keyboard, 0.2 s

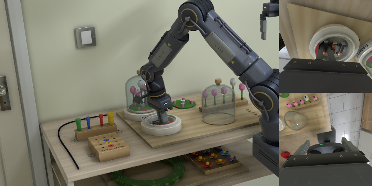R 501 331 1653, 0 100 0, 97 0 25, 110. L 51 635 1580, 16 98 8, -45 0 89, 13. Base. Camera 673, -2 30 95, 100 7 0

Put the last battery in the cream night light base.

R> a1 w1 L> a1 r3 z15
